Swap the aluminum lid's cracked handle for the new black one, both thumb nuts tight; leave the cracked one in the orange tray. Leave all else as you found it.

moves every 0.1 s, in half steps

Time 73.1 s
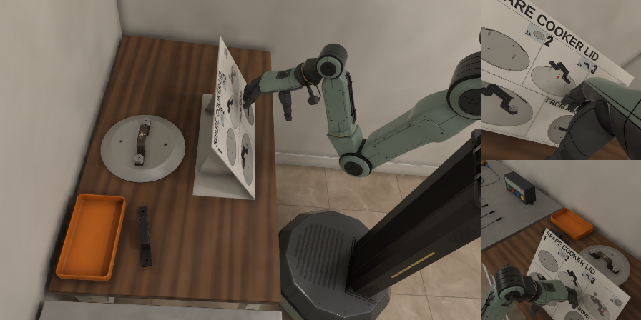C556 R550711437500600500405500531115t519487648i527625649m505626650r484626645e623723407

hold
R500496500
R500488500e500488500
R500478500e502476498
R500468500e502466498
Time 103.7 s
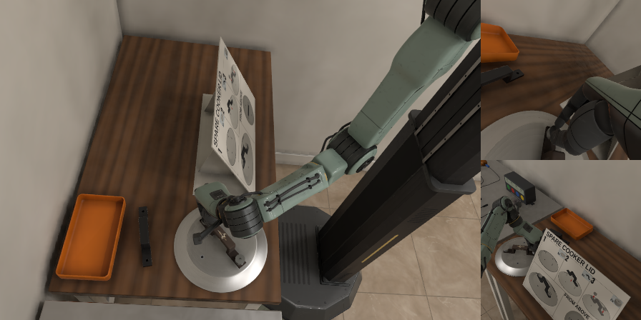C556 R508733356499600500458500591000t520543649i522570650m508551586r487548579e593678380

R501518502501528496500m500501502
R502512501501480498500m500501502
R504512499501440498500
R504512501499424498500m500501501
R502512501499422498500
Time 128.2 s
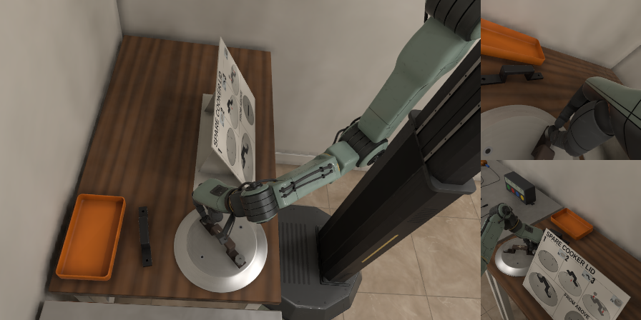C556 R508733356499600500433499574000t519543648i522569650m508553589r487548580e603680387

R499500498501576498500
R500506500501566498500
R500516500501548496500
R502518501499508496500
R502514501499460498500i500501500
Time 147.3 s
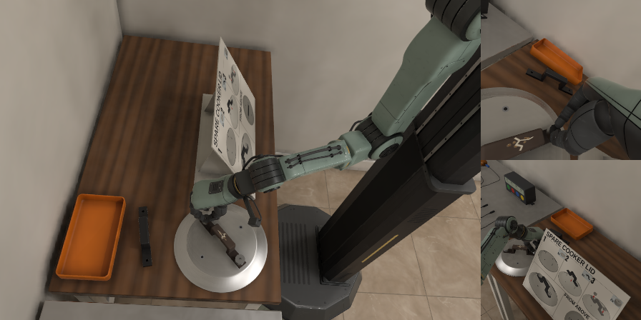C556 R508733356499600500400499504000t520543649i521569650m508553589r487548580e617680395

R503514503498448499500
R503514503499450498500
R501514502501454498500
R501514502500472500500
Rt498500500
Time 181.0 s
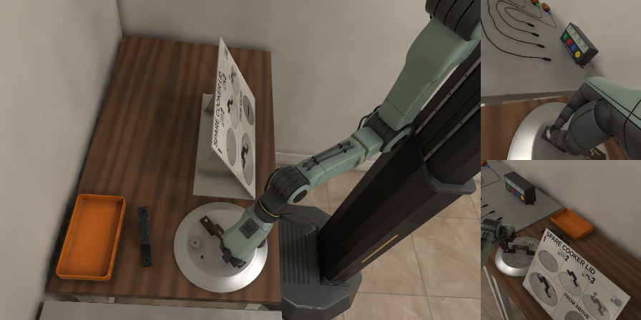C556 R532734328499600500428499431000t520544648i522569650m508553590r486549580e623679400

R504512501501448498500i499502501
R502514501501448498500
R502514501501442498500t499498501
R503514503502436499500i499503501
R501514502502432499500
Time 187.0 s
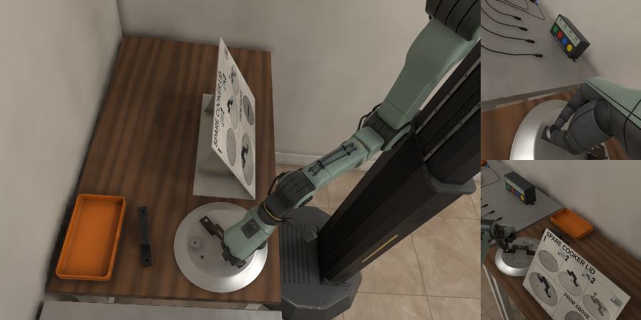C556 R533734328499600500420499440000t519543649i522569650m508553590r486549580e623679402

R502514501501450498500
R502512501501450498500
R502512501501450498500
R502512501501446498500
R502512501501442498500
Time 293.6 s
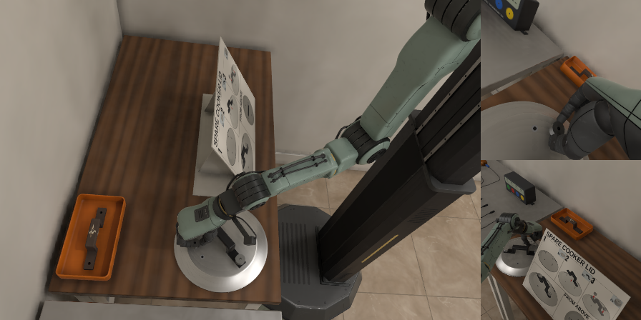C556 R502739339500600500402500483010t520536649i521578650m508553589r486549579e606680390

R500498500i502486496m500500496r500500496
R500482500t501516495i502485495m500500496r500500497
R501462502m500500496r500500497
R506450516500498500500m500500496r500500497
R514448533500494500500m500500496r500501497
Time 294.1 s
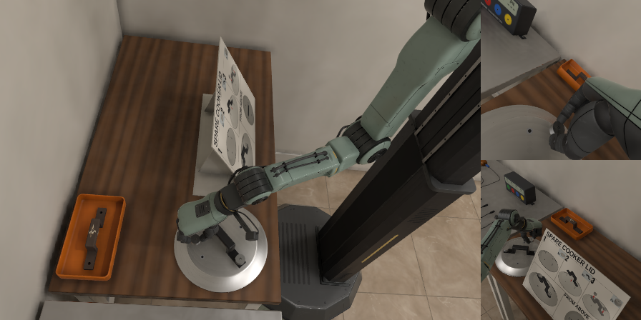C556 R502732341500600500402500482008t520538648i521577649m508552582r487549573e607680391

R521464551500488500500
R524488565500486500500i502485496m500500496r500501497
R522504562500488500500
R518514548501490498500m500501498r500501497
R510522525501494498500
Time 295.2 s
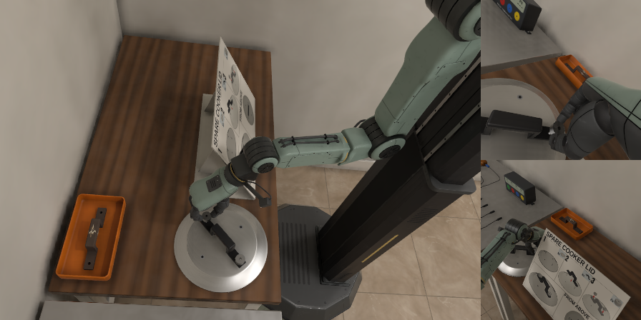C556 R509733356500600500404500470008t520538648i521577650m508553576r486551568e618680395

R499504498
R501506498
R500508500
R500508500
R500506500
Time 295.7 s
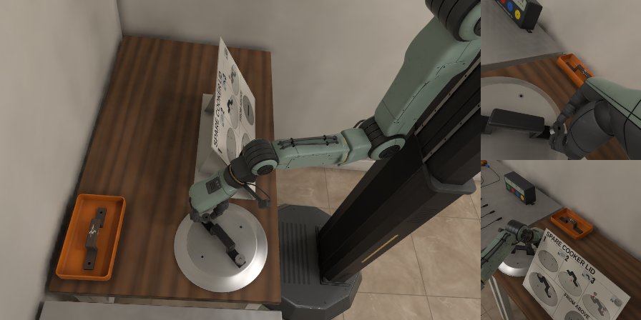C556 R509735356500600500404500471008t520538648i521577650m508553576r486551568e618680395

hold
hold
R500500500
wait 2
R500506500
R500512500500502500500
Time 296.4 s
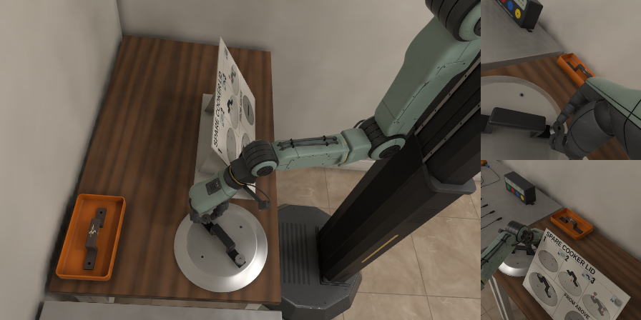C556 R509736356500600500404500471008t520538648i521577650m508553576r486551568e618680395

R500510500500520500500
R500502500500540500500
R500502500502548501500
R500502500502552501500
R500502500500544500500
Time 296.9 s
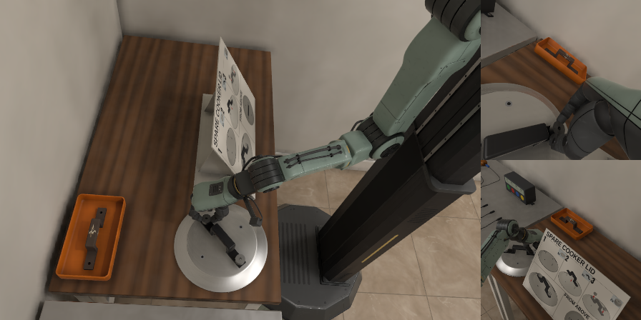C556 R509736356500600500400500509008t519537648i521577650m508553576r486551568e617680396

R500502500500524500500
Rt503515496m500501499r500501500
hold
hold
Rt501509498i501491498
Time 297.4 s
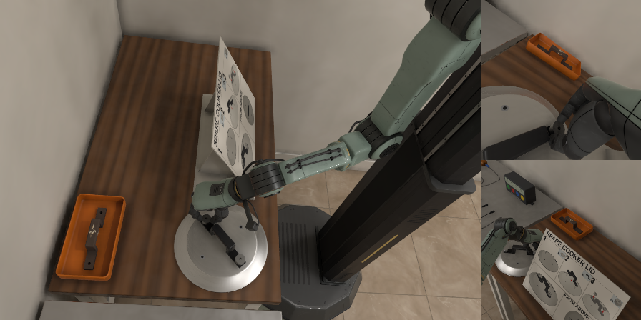C556 R509736356500600500401500515009t520537648i521577650m508554576r486552568e616680395

Rt500502500i500498500
Rt499500500i500501500
Rt500499500
Ri500501500
Rt500499500i500501500
Rt500497500i500503500
Rt500496499i500503499
Ri500502500m500499502r500499501
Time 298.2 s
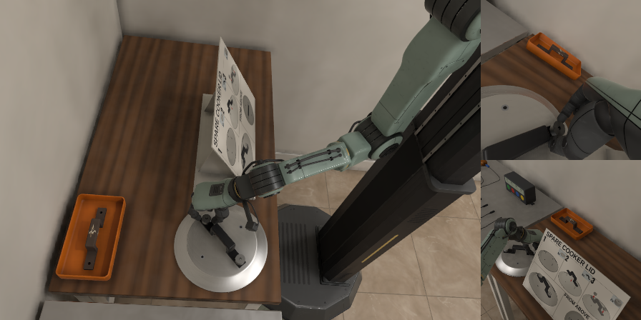C556 R509737356500600500401500515015t519533648i520581650m508554576r486552568e616680395

Rt500497500m500499506r500498505
R498494499500498500500m500499507r500497508
R496476501500496500500m500500507r500497508
R496464501500488500500m500501505r500499506
R498470499500468500500m499501504r500500504
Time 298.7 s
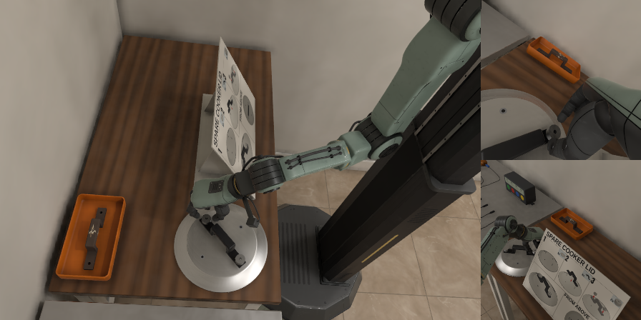C556 R508732356500600500401500511019t519530648i520582650m508553584r487548577e616680395

R500482500500452500500i499500500
R500488500500448500500m500500502
R499492502500456500500m500500502r500500501
R499496502500476500500
Rm500500502
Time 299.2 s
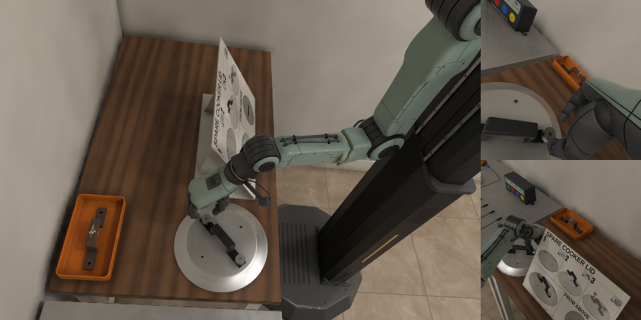C556 R508729356500600500404500473019t519530648i520583650m508553587r487548579e618680395

Rm500499502
hold
Rt500502500i500497500
Rt501506500i501494500
Rt500509500i501491500
Rt500511500i501489500
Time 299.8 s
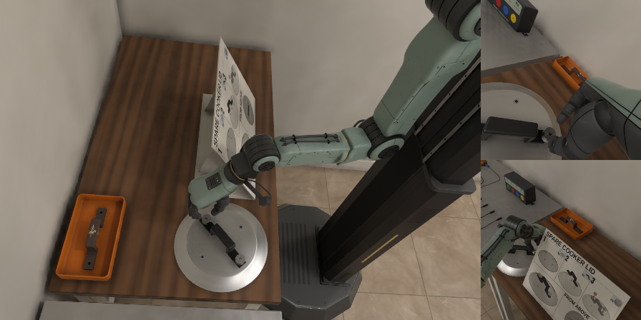C556 R508729356500600500404500472011t520535648i521577650m508552589r487548580e618680395

Rt500506498i501492498m500500499r500500499
Rt500498500i500499500m500500501r501500500
Rt500499500i500499500m500500501r500500501
Rt500500501i500500501r500500501
Rt500503501
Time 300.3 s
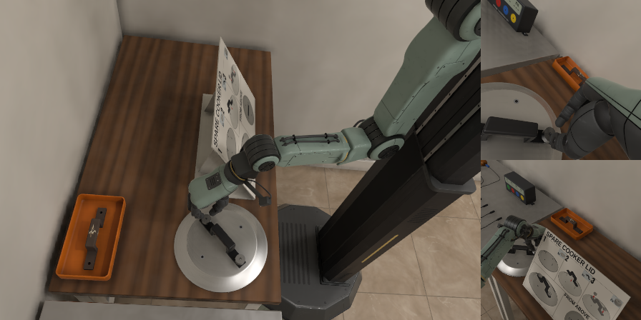C556 R508729356500600500404500472003t519539648i521570650m508552590r487548580e618680395

Rt500502500m500500499
Rt502517495i503483494m500500497r500500497
Rt500501500i500501500m500500499r500500499
Rt500504499i500497499
Rt499500500i500502501m500500496r500500496
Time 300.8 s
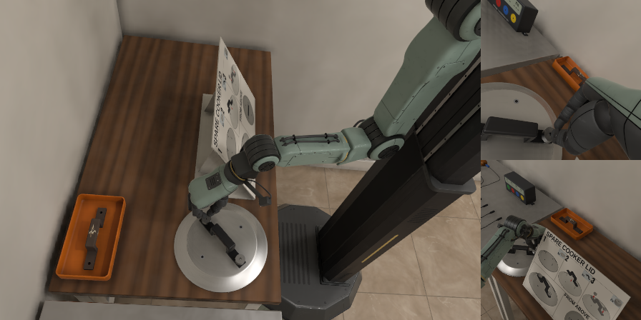C556 R508729356500600500404500472000t520546648i522566649m508552589r487548579e618680395

Rt501506498i501494498m500500496r500500496
Rt499496502i499505502m500500502r500500502
Rt500495502r500500504
hold
R500504500
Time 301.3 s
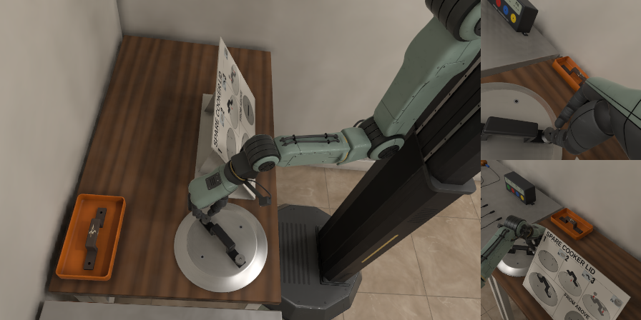C556 R508729356500600500404500472000t520543649i521570650m508552590r487548579e618680395

R500512500
R502520501
R502526501500498500500
R500524500500504500500
R500514500500524500500
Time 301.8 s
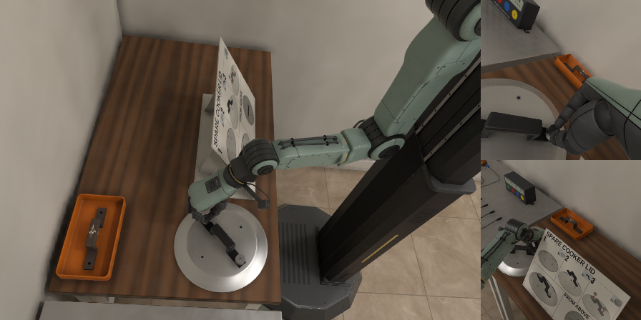C556 R508733356500600500404500473000t520542649i522569650m508552590r487548580e618680395

R504512501501542498500t500501500i500501500
R502512501501550498500
R500512500500554500500
R502512501500556500500
R502512501501556498500
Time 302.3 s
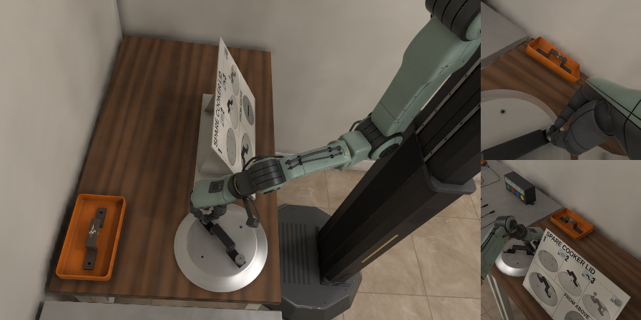C556 R508733356499600499401499514000t518542649i522569650m508552590r487548580e615680395

R500512500501560498500
R500512500502566499500t503501499
R501512498502574499500
R501512498501580498500i499501500
R500512500501586498500
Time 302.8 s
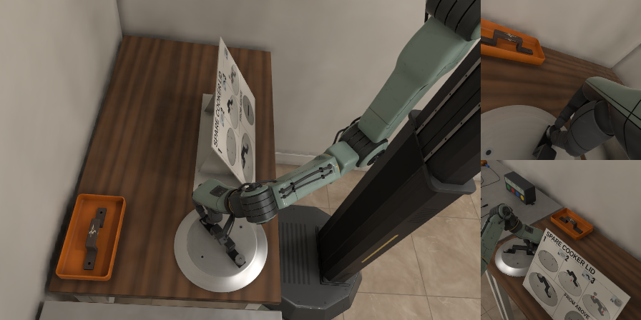C556 R508733356499600499434499575000t519543648i522569650m508552590r487548580e602680386

R500512500501588496500i500499500
R501510498501576496500t501507498i501493498m500500497r500500498
R501510498501544496500t502514496i502486495m500499496r500500496
Rt502518494i503482493
Rt503517494i503484494m500500496r500500496
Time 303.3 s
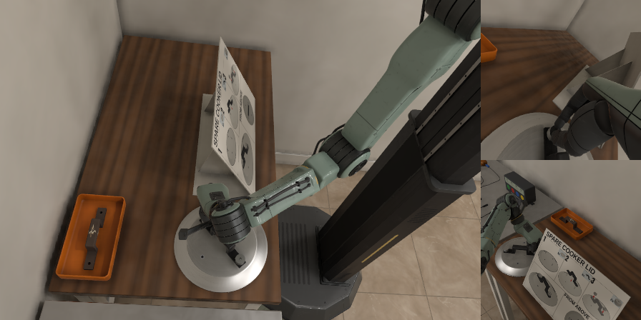C556 R508733356499600501480499598000t518544648i522567649m508552587r487549577e589676377

Rt503515495i503486495m500500496r500500497
R502508499499496498500t503512496i502489496m500500496r500500497
R502498499499482498500t502510497i501490497m500500496r500501497
R502490499500464500500i501491497m500500496r500501497
R502490499500446500500t501508497i501492497m500500496r500501497
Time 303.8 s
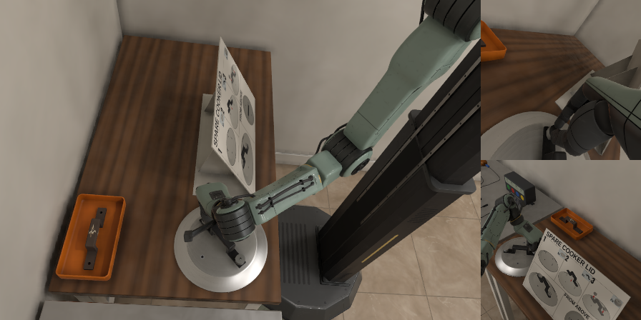C556 R508733356500600500466500594000t520544648i522567650m508552580r487549571e593678379

R502492501500432500500t500506498i501494498m500500496r500501497
R503498503498428499500t499494502i499506502m500500511r500499509
R501500502498428501500
R498500499499426502500r500499509
R498500499499428502500
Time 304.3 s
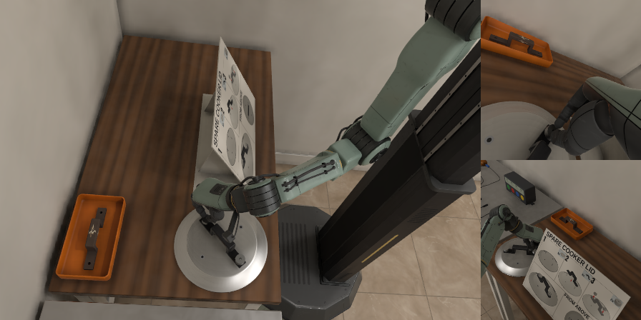C556 R509732356501600501415500553000t519543648i522569650m508552589r487548579e608680391

R500500500498434501500
R502500501498438501500
R502500501499442502500
R500500500499446502500
R500500500498448501500
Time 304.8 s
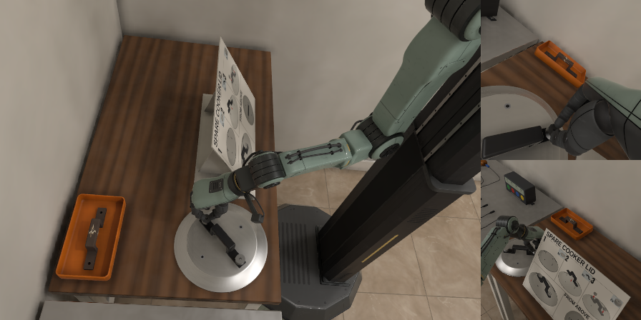C556 R509732356500600501400500497000t519543648i522569650m508552590r487548580e617680395

R501512502498454499500
R499520502498468499500
R500514500498502499500
R504512501500534500500
R504512501501548498500i499502500
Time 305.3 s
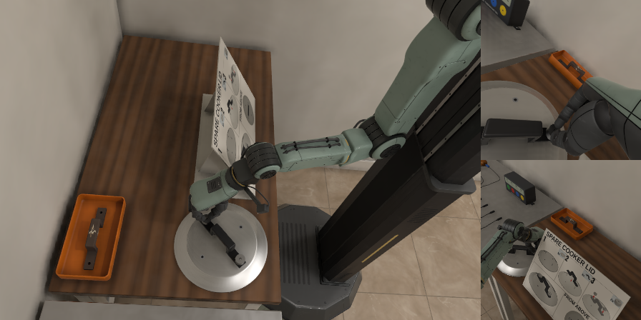C556 R508733356499600500401499485000t519543649i522568650m508552590r487548580e618680396

R504512501501552498500
R502512501501556498500
R502512501501558498500i499502501
R502512501501560498500
R502512501501566498500t501500500i499503501
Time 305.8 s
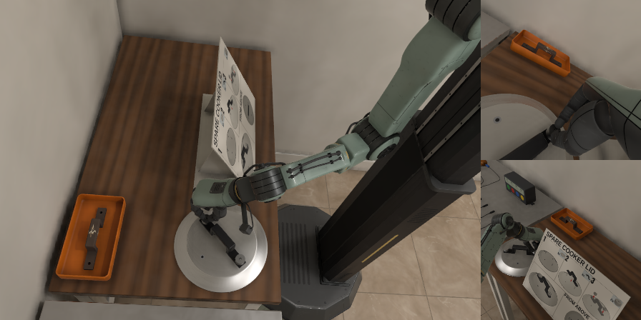C556 R509733356499600499407499536000t519543648i522568650m508552590r487548580e613680394

R502512501501572496500i499503501
R502512501501578496500t502501500
R502512501501586496500
R500512500501590498500t502501501i499504502
R500512500501586498500
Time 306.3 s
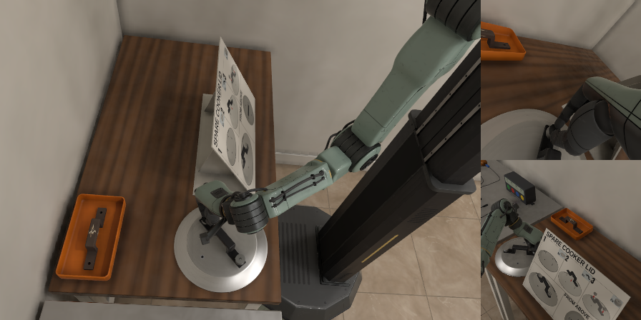C556 R509733356499600499457500590000t519543649i522568650m508552590r487548580e596678381

R500512500501556496500i499505501
Ri499506501
Rt501499500
hold
Ri499506501
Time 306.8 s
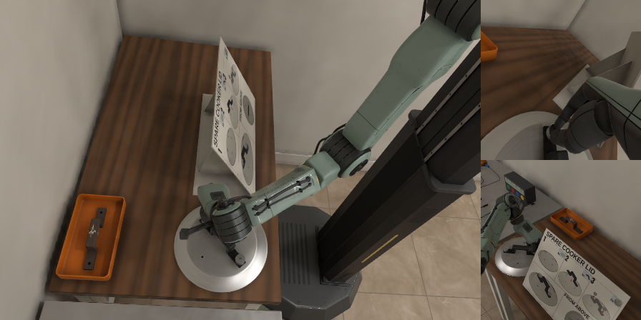C556 R509733356500600500479500598000t520544649i522568650m508552590r487548580e589676377

R498502499500500500500
hold
Rt501498500
hold
hold
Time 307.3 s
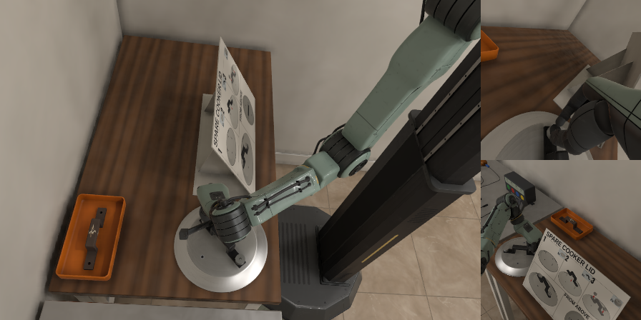C556 R508733356500600499479501598001t520543649i521574651m508552590r487548580e589677377

R499496502502486501500i500500501
R501492502502468501500i500499500
R502494501500450500500t499500500i501496499
R502496501500436500500
R501498502499430502500t499501500
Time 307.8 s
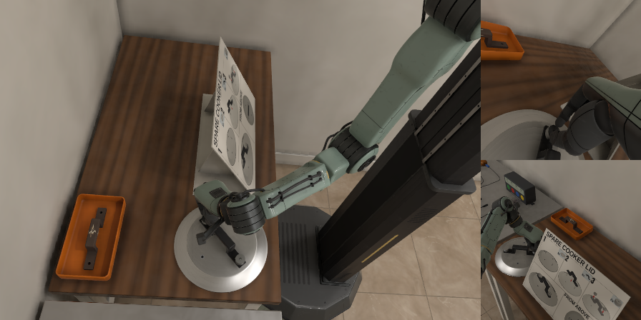C556 R509732356501600500446500584000t520542649i522571650m508552590r487548580e598679383

R501500502499428502500i500499500
R500500500499428502500
R500500500499430502500
R500500500498434501500
R499500502498438501500
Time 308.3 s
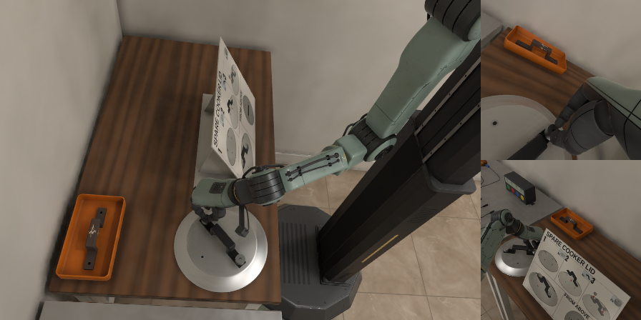C556 R509732356501600501405501531000t520543649i522570650m508552590r487548580e613680394

R499500502497442503500
R500500500498448501500
R500502500499450502500
R500510500499454502500
R501518502498462499500
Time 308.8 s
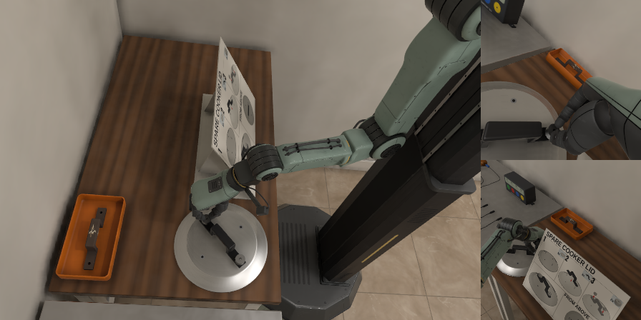C556 R509733356500600500402500481000t520543649i522570650m508552590r487548580e619680396

R501516502498494499500
R504514501501530498500
R504514501501546498500
R502514501501552498500
R502514501501554498500
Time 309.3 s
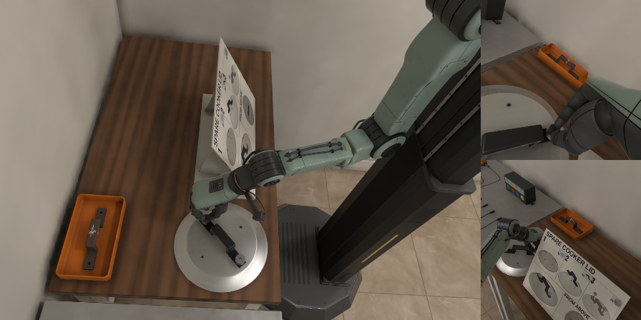C556 R508733356499600499400499503000t519543649i522569650m508552590r487548580e618680396

R502514501501556498500
R502514501501558498500
R502514501501564496500t502500500
R502514501501570496500i499502501
R502514501503576497500
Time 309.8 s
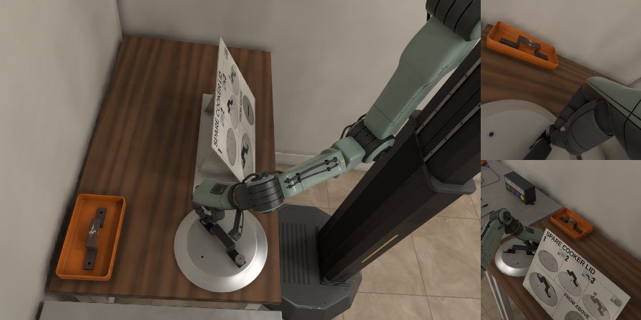C556 R509733356499600499418499557000t518543649i522568650m508552590r487548580e608680391

R502514501501582496500i499503501
R502514501501588496500t502500500
R502514501501590496500
R500512500503566497500i499504501
R500512500503530497500i499505501
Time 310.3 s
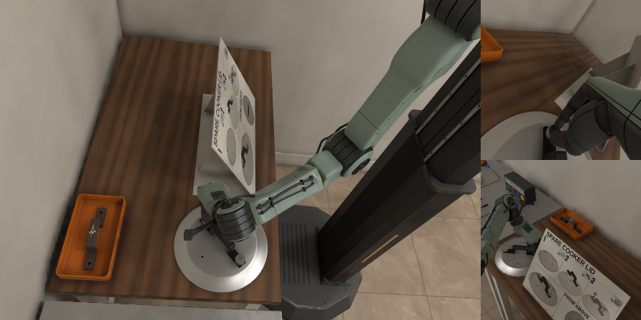C556 R509733356499600500477500597000t519543649i522568650m508552590r487548580e590677377

Rt502501500
Ri499506501
Rt502500500
hold
R501510502500500500500
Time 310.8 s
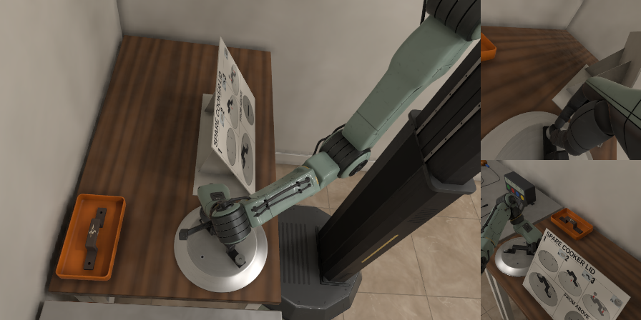C556 R509734356500600501480499598000t520543648i522569650m508552590r487548580e589676377

R501502502500488500500i499506501
R499494502500472500500
R500492500500452500500
R500494500500436500500t499500500i500498500
R502498501499430502500i500496500
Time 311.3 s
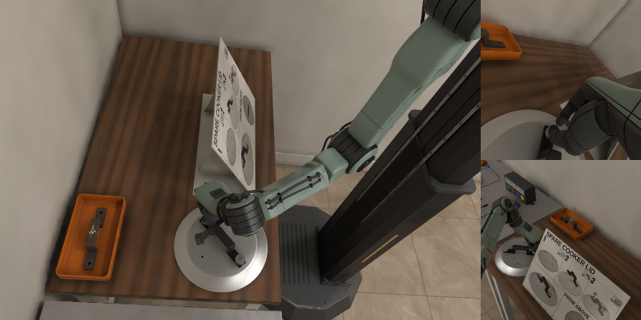C556 R509733356501600500454500589001t521543648i521574651m508552590r487548580e597679383

R501498502499428502500
R499498502499426502500t499500500
R500500500499428502500i500499499
R500500500499432502500
R500500500498438501500
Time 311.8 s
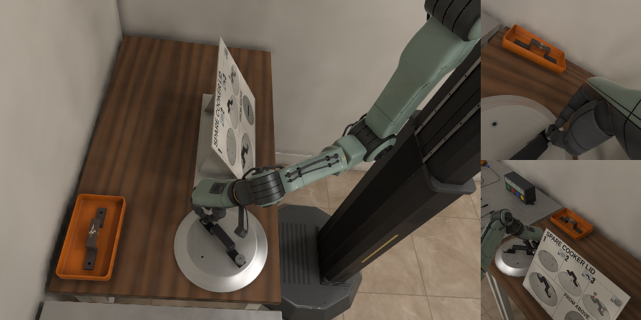C556 R509732356501600501406500533000t520543649i521570650m508552590r487548580e612680393

R500500500498442501500
R499500502498446501500
R499500502498448501500
R502508501499454502500
R502518501499460502500
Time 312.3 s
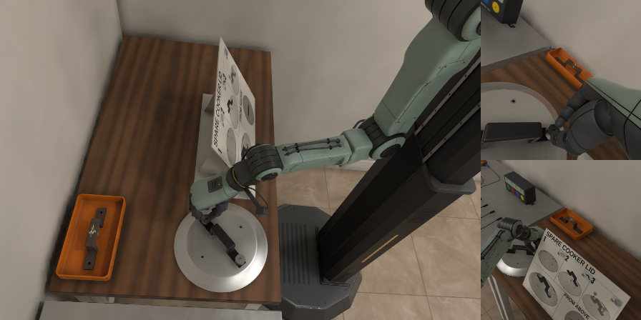C556 R509733356500600500402500482000t520543649i521570650m508552590r487548580e618680395

R500516500498488499500
R502512501499524498500i500500501
R504512501501544498500
R504512501501550498500
R502514501501554498500
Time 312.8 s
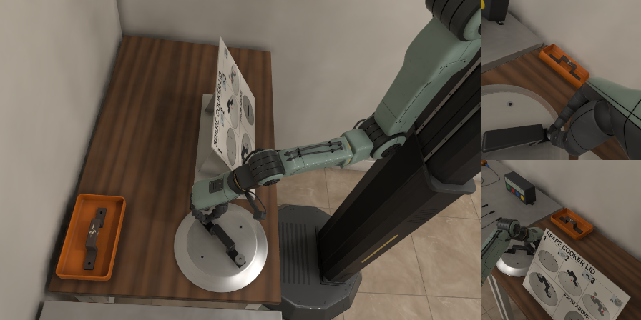C556 R509733356499600499400499501000t519542649i522569650m508552590r487548580e618680396

R501514502502556499500
R504512501503558497500i500502500
R504514501501564496500i499503501
R501514502501568498500t500501500
R502512501501574496500
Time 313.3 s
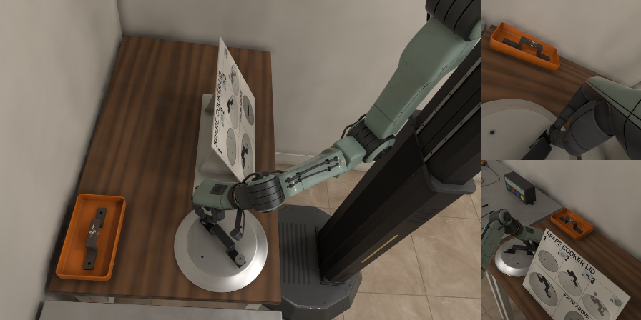C556 R508734356498600499416499554000t519542649i522568650m508552590r487548580e609680391

R502514501501582496500
R501514502501588496500
R502514501501590496500i499504501
R502512501501574496500t501501500
R502512501503538497500i499505501
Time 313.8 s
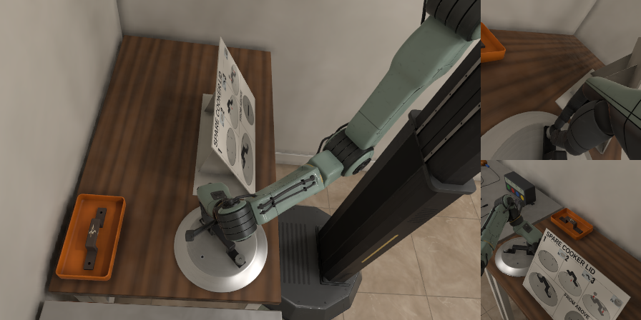C556 R509733356499600500477500597000t519543649i522568650m508552590r487548580e590677378

hold
hold
Ri499505501
R501512502
Ri499506501
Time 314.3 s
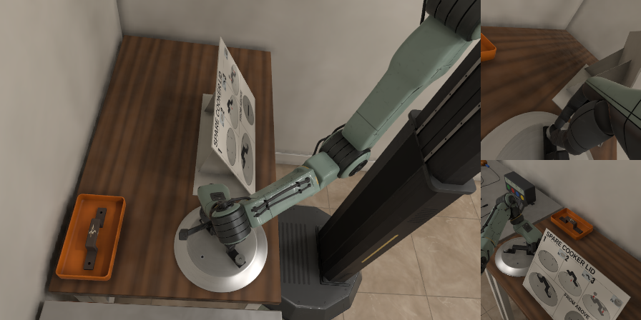C556 R509734356500600501481499598000t520543649i522569650m508552590r487548580e589676376

R501504502500490500500
R501494502500474500500
R499492502500456500500t500499500
R499494502500438500500i500499500
R501496502499430502500t499499500i500496499
